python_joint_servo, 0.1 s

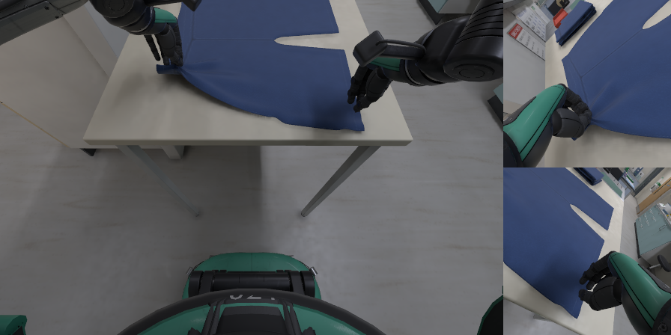R joints 113 75 -101 135 56 -69 67, 477 -215 45, 1 0 -100, 100 0 1, 6, tips 14 36 124, 22 58 126, 4 56 126, -12 56 122, -28 58 109. L joints 90 52 -75 110 53 -77 57, 586 167 48, 0 1 -100, -100 0 0, 0, tips 16 -55 118, 17 -60 125, 5 -54 123, -12 -54 121, -28 -56 109. Torso joints 159. Base. Head 0 50. Camera 174 0 357, 44 0 -90, 0 -100 0
right.servo_j([1.967, 1.317, -1.759, 2.357, 0.982, -1.213, 1.164])
right.gripper.move(0.006)
right.move_thumb(0.014, 0.036, 0.124)
right.move_index(0.022, 0.058, 0.126)
right.move_middle(0.004, 0.056, 0.126)
right.move_ring(-0.012, 0.056, 0.122)
right.move_little(-0.028, 0.058, 0.109)
left.servo_j([1.571, 0.912, -1.301, 1.913, 0.921, -1.336, 1.001])
left.gripper.move(0.000)
left.move_thumb(0.016, -0.055, 0.118)
left.move_index(0.017, -0.060, 0.125)
left.move_middle(0.005, -0.054, 0.123)
left.move_ring(-0.012, -0.054, 0.121)
left.move_little(-0.028, -0.056, 0.109)
torso.move(0.159)
base.move(0.000, 0.000, 0.000)
head.move(0.000, 0.872)

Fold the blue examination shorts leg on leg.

right.servo_j([1.961, 1.320, -1.762, 2.368, 0.964, -1.210, 1.175])
right.gripper.move(0.010)
right.move_thumb(0.014, 0.034, 0.124)
right.move_index(0.021, 0.061, 0.125)
right.move_middle(0.004, 0.060, 0.125)
right.move_ring(-0.012, 0.061, 0.122)
right.move_little(-0.028, 0.063, 0.109)
left.move_thumb(0.021, -0.077, 0.103)
left.move_index(0.020, -0.038, 0.115)
left.move_middle(0.005, -0.047, 0.120)
left.move_ring(-0.012, -0.055, 0.121)
head.move(0.001, 0.870)
